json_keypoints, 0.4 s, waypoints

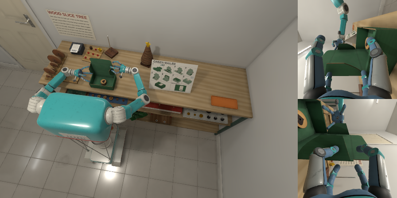R 554 -102 996, 15 99 -2, 70 -9 71, 60, tips 0 -37 123, 37 0 123, 0 36 123, -37 0 123. L 482 127 926, 0 -100 2, -71 -1 -71, 125, tips 0 67 126, 73 0 123, 0 -72 123, -66 0 126. Base. Camera -318 -480 2176, 45 1 -90, 12 -99 5
{"right": {"points": [536.1, -220.7, 998.1, 526.4, -98.4, 967.7, 582.0, -105.8, 1024.1], "thumb": [0.0, -36.5, 123.4], "index": [37.2, 0.0, 123.5], "middle": [0.0, 36.4, 123.1], "ring": [-36.5, 0.0, 123.0]}, "left": {"points": [481.8, 246.8, 923.1, 430.2, 125.8, 874.5, 533.1, 127.9, 977.0], "thumb": [0.0, 66.5, 125.5], "index": [72.8, 0.0, 123.3], "middle": [0.0, -72.1, 123.3], "ring": [-66.2, 0.0, 125.7]}, "base": [0.0, 0.0, 0.000]}

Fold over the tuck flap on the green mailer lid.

{"right": {"points": [549.4, -194.0, 1007.0, 540.9, -73.6, 969.7, 577.0, -75.3, 1040.3], "thumb": [0.0, -36.3, 123.3], "index": [36.8, 0.0, 123.4], "middle": [0.0, 36.5, 123.0], "ring": [-37.1, 0.0, 122.9]}, "left": {"points": [481.6, 245.2, 912.4, 429.4, 125.0, 861.7, 532.7, 125.4, 964.9], "thumb": [0.0, 88.2, 115.1], "index": [72.7, 0.0, 123.3], "middle": [0.0, -73.0, 123.7], "ring": [-87.8, 0.0, 115.1]}, "base": [0.0, 0.0, 0.001]}
